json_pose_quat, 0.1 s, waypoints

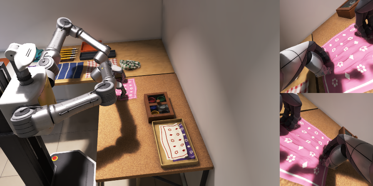R 494 261 796, 4 0 -100, 100 0 4, 23, tips 15 32 134, 25 71 135, 6 71 135, -11 69 132. L 501 434 796, 2 0 -100, -100 1 -2, 30, tips 15 -27 134, 25 -73 135, 6 -73 135, -12 -74 131. Base. Camera 543 -986 1805, 6 78 -63, 99 -11 -4
{"right": {"position": [0.494, 0.261, 0.796], "rotation": [0.014, 0.708, 0.706, 0.013], "gripper": 0.023, "thumb": [0.015, 0.032, 0.134], "index": [0.025, 0.071, 0.135], "middle": [0.006, 0.071, 0.135], "ring": [-0.011, 0.069, 0.132]}, "left": {"position": [0.501, 0.434, 0.796], "rotation": [0.007, -0.704, 0.710, -0.004], "gripper": 0.030, "thumb": [0.015, -0.027, 0.134], "index": [0.025, -0.073, 0.135], "middle": [0.006, -0.073, 0.135], "ring": [-0.012, -0.074, 0.131]}, "base": [0.000, 0.000, 0.000]}

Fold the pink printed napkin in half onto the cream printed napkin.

{"right": {"position": [0.501, 0.261, 0.794], "rotation": [0.010, 0.707, 0.707, 0.008], "gripper": 0.043, "thumb": [0.013, 0.019, 0.134], "index": [0.025, 0.080, 0.135], "middle": [0.006, 0.080, 0.135], "ring": [-0.011, 0.080, 0.132]}, "left": {"position": [0.501, 0.435, 0.795], "rotation": [0.004, -0.703, 0.711, -0.004], "gripper": 0.031, "thumb": [0.015, -0.026, 0.135], "middle": [0.006, -0.074, 0.135]}, "base": [0.000, -0.001, 0.001]}
